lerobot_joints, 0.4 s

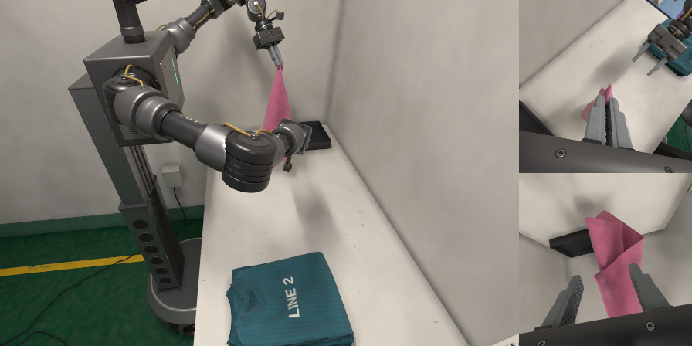R joints 82 46 -100 106 -27 15 67, 521 -102 338, 6 81 -58, -100 8 1, 59. L joints 121 38 -93 117 -61 12 -61, 523 115 575, 33 -47 -82, -85 -52 -5, 4. Torso joints 926. Base. Camera 331 -945 875, 8 79 -61, 99 -12 -3
{"right_j1.pos": 82.2, "right_j2.pos": 45.7, "right_j3.pos": -100.1, "right_j4.pos": 105.7, "right_j5.pos": -27.1, "right_j6.pos": 15.4, "right_j7.pos": 67.0, "right_grip.pos": 53, "left_j1.pos": 121.1, "left_j2.pos": 38.1, "left_j3.pos": -93.3, "left_j4.pos": 116.9, "left_j5.pos": -60.6, "left_j6.pos": 11.6, "left_j7.pos": -60.7, "left_grip.pos": 3, "t1.pos": 926.4, "forward.pos": 0.0, "left.pos": 0.0, "turn_left.pos": 0.0}

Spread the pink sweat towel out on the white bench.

{"right_j1.pos": 76.9, "right_j2.pos": 42.3, "right_j3.pos": -97.3, "right_j4.pos": 100.7, "right_j5.pos": -20.7, "right_j6.pos": 21.0, "right_j7.pos": 64.1, "right_grip.pos": 57, "left_j1.pos": 120.3, "left_j2.pos": 42.5, "left_j3.pos": -93.2, "left_j4.pos": 115.4, "left_j5.pos": -59.7, "left_j6.pos": 18.6, "left_j7.pos": -72.9, "left_grip.pos": 0, "t1.pos": 926.4, "forward.pos": 0.0, "left.pos": 0.0, "turn_left.pos": 0.0}
